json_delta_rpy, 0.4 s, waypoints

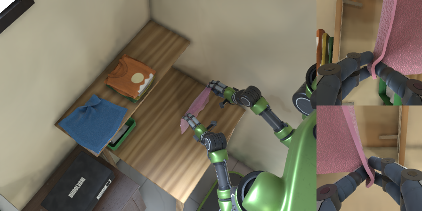R 484 -267 1076, 96 -6 -26, 26 0 97, 0, tips 0 -6 147, 12 7 148, -12 7 147. L 486 -56 1079, 91 -34 -24, -26 0 -97, 0, tips 0 11 146, 12 -3 148, -12 -3 148. Base. Camera 188 499 2493, 29 -34 -90, -81 -58 -4

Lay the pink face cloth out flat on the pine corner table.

{"right": {"position": {"x": 107.8, "y": 128.1, "z": -6.3}, "rotation": {"roll": 4.2, "pitch": -1.3, "yaw": 17.9}, "thumb": {"thumb_x": 0.0, "thumb_y": 14.9, "thumb_z": -6.5}, "index": {"index_x": 0.0, "index_y": -11.3, "index_z": -5.1}, "middle": {"middle_x": 0.0, "middle_y": -10.3, "middle_z": -4.8}}, "left": {"position": {"x": 107.6, "y": 130.7, "z": -5.9}, "rotation": {"roll": 0.8, "pitch": -1.0, "yaw": 2.8}, "thumb": {"thumb_x": 0.0, "thumb_y": -14.2, "thumb_z": -6.0}, "index": {"index_x": 0.0, "index_y": 11.3, "index_z": -5.1}, "middle": {"middle_x": 0.0, "middle_y": 11.2, "middle_z": -5.1}}}
